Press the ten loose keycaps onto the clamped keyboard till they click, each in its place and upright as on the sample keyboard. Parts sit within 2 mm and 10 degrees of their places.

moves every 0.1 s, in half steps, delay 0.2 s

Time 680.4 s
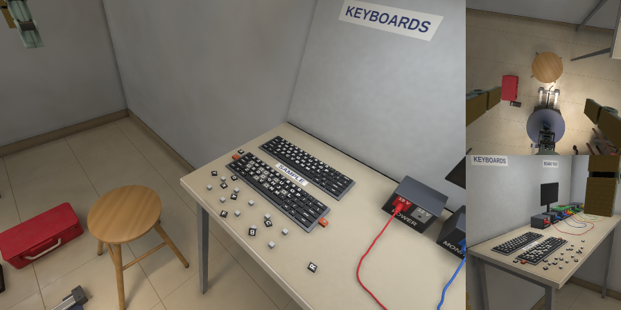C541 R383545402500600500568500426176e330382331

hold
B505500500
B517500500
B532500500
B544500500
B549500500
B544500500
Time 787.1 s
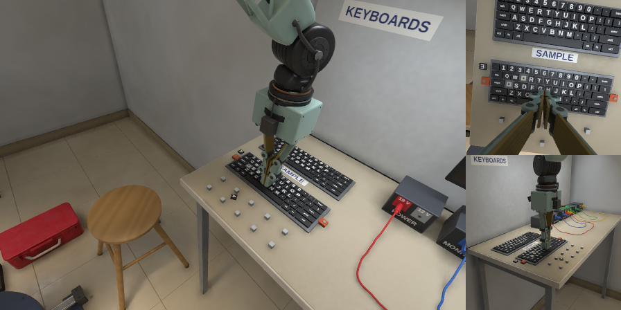C541 R533613363500600500568500426000e444457333

R500506500
R500514500
R500530500
R500538500
R500540500
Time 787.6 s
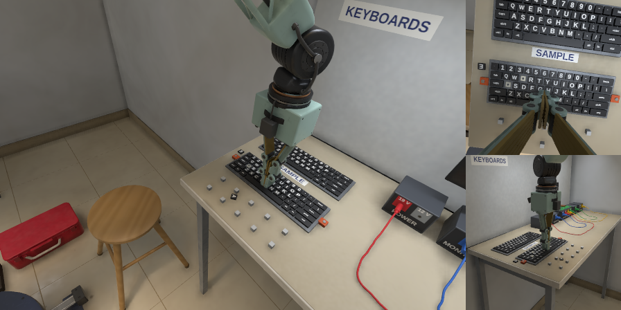C541 R533614363500600500568500426000e444458334

hold
R500540500
hold
R500536500
R500516500
R498496499500500500525
R487484494500502500500
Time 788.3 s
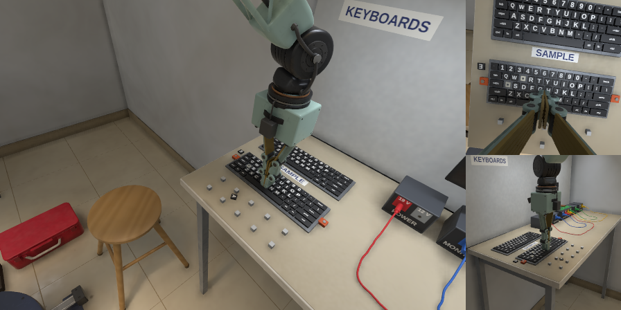C541 R533614363500600500568500426000e445459334

R471478485500506500500
R446482474500512500500
R425490463500518500500
R414496458500520500500
R415500459501520503500
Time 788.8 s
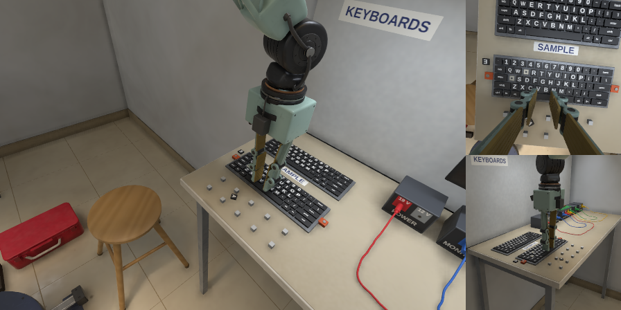C541 R527611360500600500564500423031e441451332

R433506468500516504500
R458508482498510504500
R481516494
R494524499
R500524500
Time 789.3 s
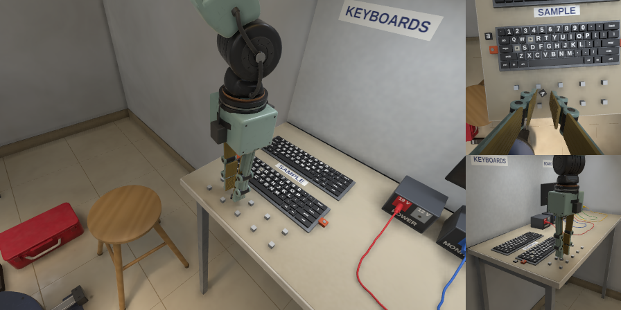C541 R509611351502600501552500414031e434437328

R500518500
hold
hold
R500500500
hold
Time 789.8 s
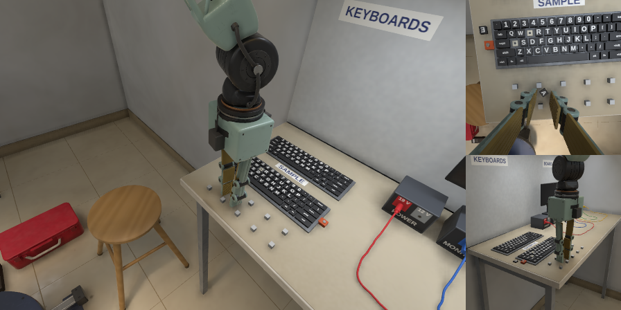C541 R508616351500600500552500414031e436440328

R500502500500500500488
hold
hold
hold
hold
hold
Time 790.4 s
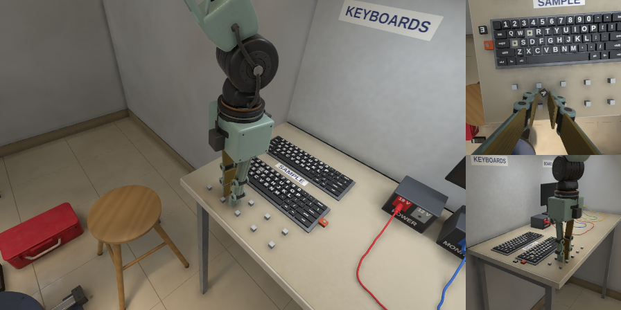C541 R508616351500600500552500414022e436441329

R500498500500500500496
R500488500
R501478503500498500500
R507472514500486500500
R517476531499468502500
R529484559499442502500
R538492578500420500500
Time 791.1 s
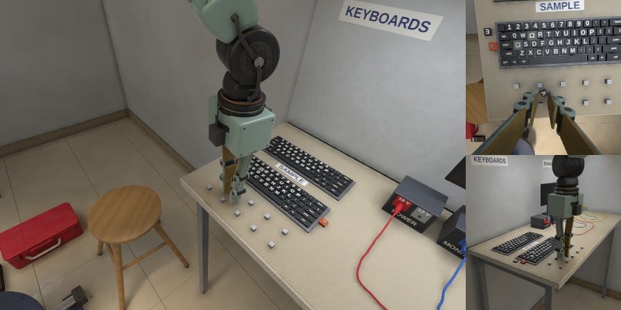C541 R509612352501600500555500416021e435438329

R544498589501410498500
R543504591501408498500
R536508577503422499500
R526512555503446497500
R516512529504470495500
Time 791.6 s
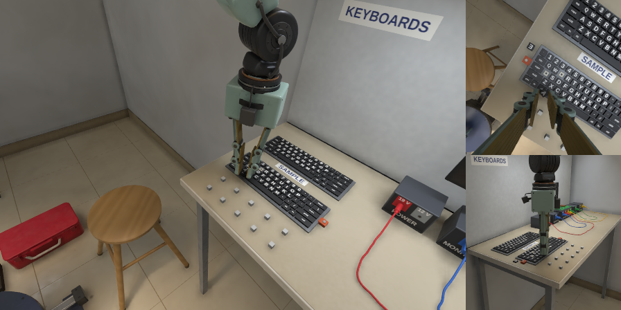C541 R518610371499600499596501471021e437448340

R506514511503488497500
R500510500
R501508498
R500504500
hold
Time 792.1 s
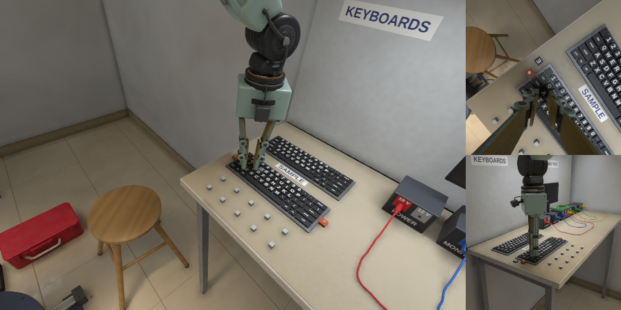C541 R522613379500600500600500498021e438453344

hold
R500500500500500500510
R500500500500500500505
hold
hold
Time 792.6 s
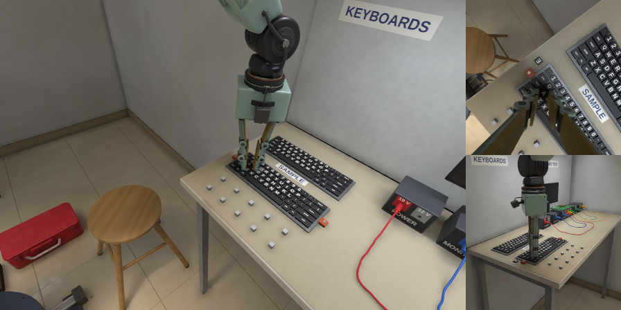C541 R522613379500600500600500498021e438454344

hold
R500498500
R500496500500500500473
R500494500
hold
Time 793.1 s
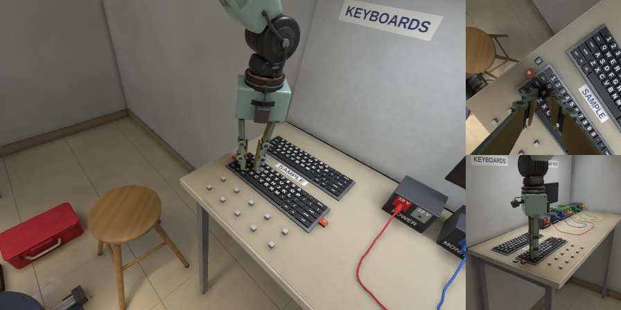C541 R522613379500600500600500498024e438453344

hold
hold
R501500503
R501500507
R500504509
R500512504
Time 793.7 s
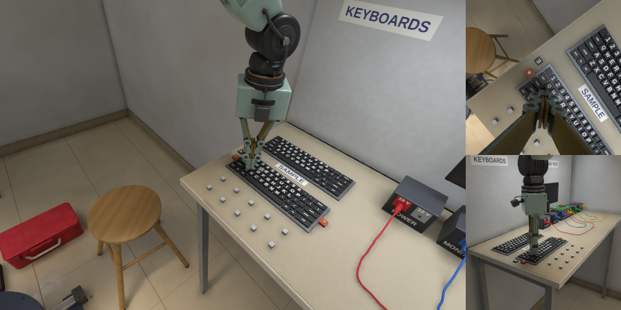C541 R522612379500600500600500498000e438453344

R500524500
R500536500
R500540500
hold
hold
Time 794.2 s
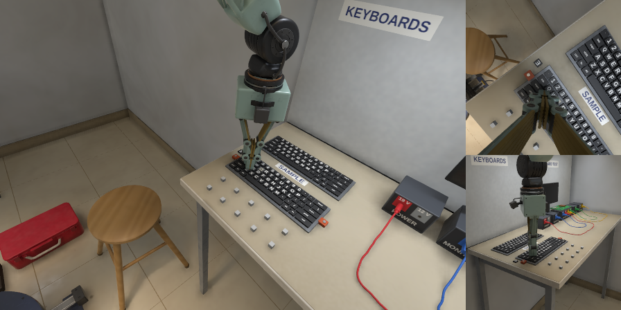C541 R522614380500600500600500498000e439455345

R498516499
R499496502500500500523
R496484509500494500500
R494478524500488500500
R486482546500476500500
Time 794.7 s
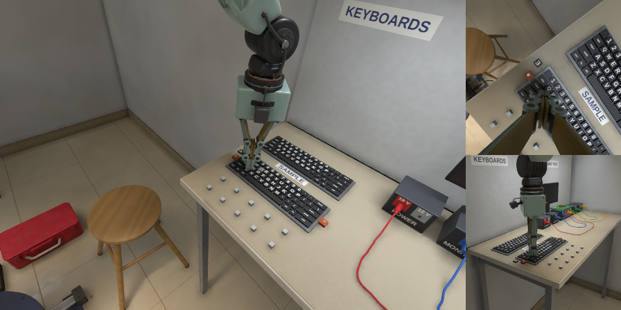C541 R522614380500600500600500498000e438454345

R483492564500468500500
R478498575500462500500
R479502572500464500500
R484506556500472500500
R489510535500482500500
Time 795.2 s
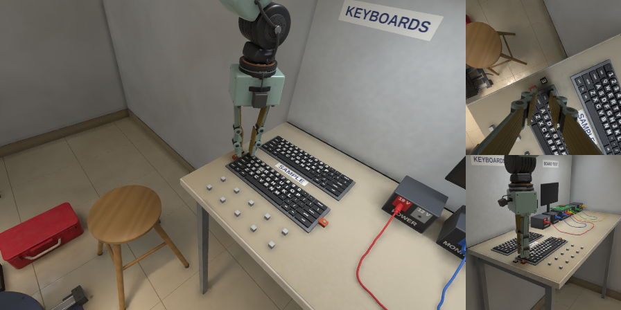C541 R518610393500600500598500521029e435454352

R495518515
R498522504503498499500
R501522498
R501516498
hold
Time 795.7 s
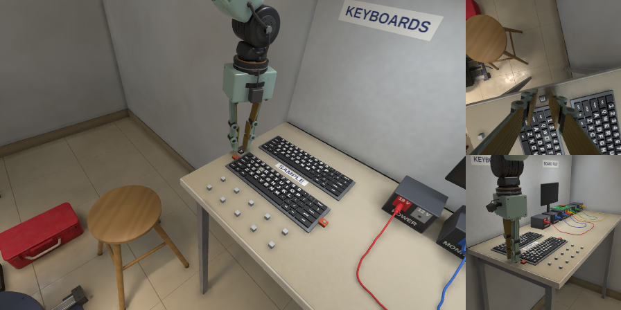C541 R516614402500600499594501535029e434457358

hold
hold
hold
R500502500
R500502500500500500484
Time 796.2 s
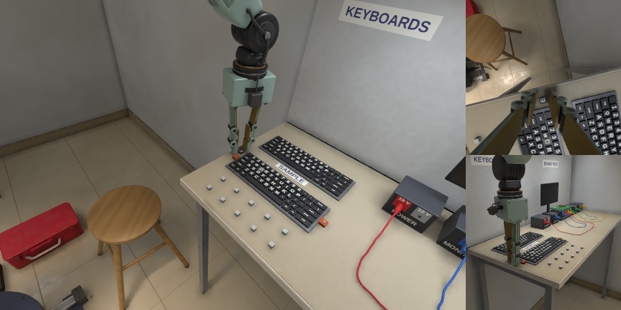C541 R516616401500600500594500535029e434458358

hold
hold
hold
hold
R500502500500500500496
hold
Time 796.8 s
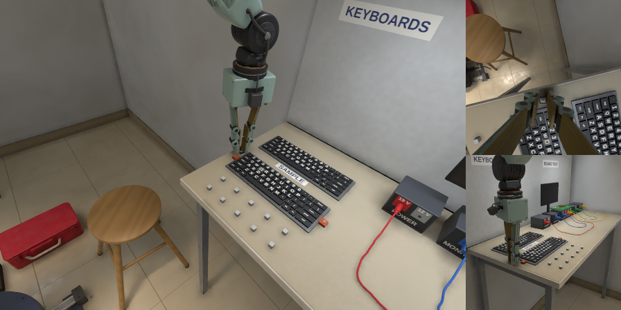C541 R516616401500600500594500535015e434458358

hold
R500490500
R500478500500502500500
R502470496500512500500
R506474492499528502500
R512484483499552502500
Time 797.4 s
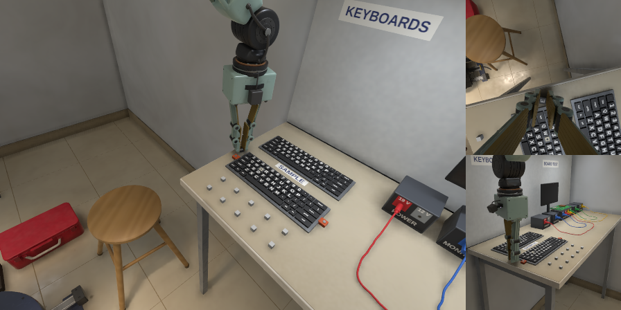C541 R516613401501600500594499534015e434457357

R517490477500574500500
R518496473500584500500
R519498471500588500500
R519502471500588500500
R518500473500586500500
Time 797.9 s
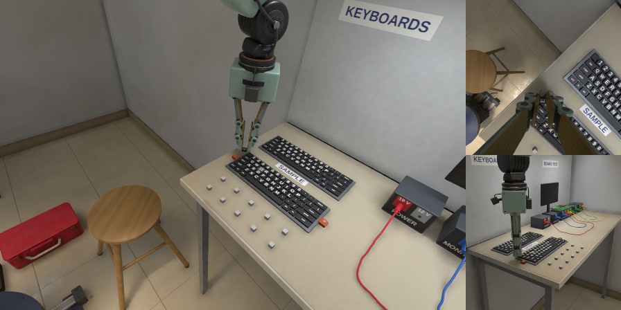C541 R519610396500600500597500476015e434455354

R518498473501586498500
R518500473498586499500
R519500471498588499500
R519502471498588499500
R518500473501588498500
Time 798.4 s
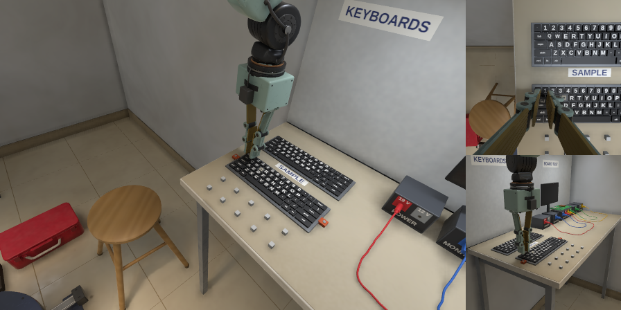C541 R525610388500600500543500410015e438456348

R520500474501588498500
R518498473500588500500
R519500471500586500500
R518502473500586500500
R517506477500576500500
